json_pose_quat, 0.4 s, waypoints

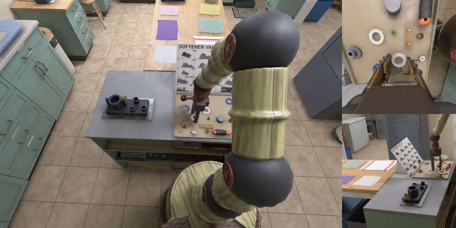R 440 -117 56, 0 0 -100, -93 36 0, 46. Camera 41 167 862, 49 -17 -86, -32 -95 0
{"arm": {"position": [0.440, -0.117, 0.056], "rotation": [0.000, 0.565, -0.825, 0.001], "gripper": 0.046}}

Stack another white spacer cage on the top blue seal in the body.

{"arm": {"position": [0.513, 0.010, 0.123], "rotation": [0.001, 0.565, -0.825, 0.000], "gripper": 0.043}}
